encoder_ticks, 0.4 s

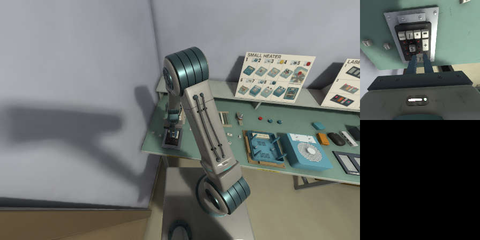R joints -34 37 -9 121 21 34 17, 396 198 71, -20 2 -98, -14 -99 1, 17. Torso joints 564. Base. Camera -2 151 767, 60 1 -80, 1 -100 0
1659,2466,1949,3424,2283,2437,2237,17,564,0,0,2048

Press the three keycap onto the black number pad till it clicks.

1658,2469,1952,3428,2287,2430,2237,13,564,0,0,2048
